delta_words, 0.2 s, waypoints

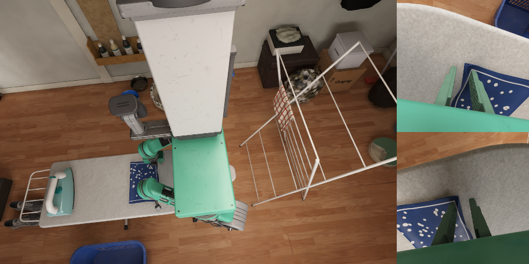R -297 1224 401, 0 100 0, 99 0 13, 28. L -277 1226 206, 0 100 0, -99 0 -13, 28. Base. Camera 2108, -4 89 44, 100 4 0

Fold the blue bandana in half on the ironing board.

R right 8 down 3 away 2 tipaway 0 L right 8 down 2 tipaway 0 B500500500
